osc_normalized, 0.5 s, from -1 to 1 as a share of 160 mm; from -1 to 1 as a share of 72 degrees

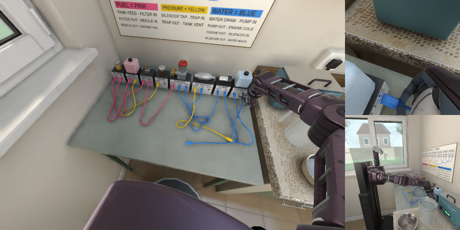R 669 -140 32, 35 53 -78, 10 -84 -53, 0, tips 14 30 90, 16 45 92, 6 38 53, -8 36 47, -18 35 43. Base. Head 23 56. Camera 115 25 537, 51 22 -83, 39 -92 0

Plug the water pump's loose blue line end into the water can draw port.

[-0.132, -0.025, 0.132, -0.012, -0.005, 0.055, 0.72, -0.006, -0.093, 0.029, -0.013, 0.110, 0.028, -0.006, -0.004, 0.047, 0.001, -0.009, 0.042, -0.004, -0.004, 0.030, 0.002, 0.000, 0.001, 0.000, 0.000]
